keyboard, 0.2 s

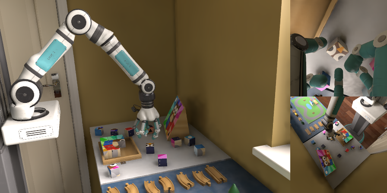R -12 543 1235, 0 100 1, 99 0 -14, 51, tips 0 -47 147, 26 -8 108, 16 22 146, -15 21 146, -25 -8 108. Base. Camera 631, -2 27 96, 100 6 0

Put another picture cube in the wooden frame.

> d12 f5 w1 e3
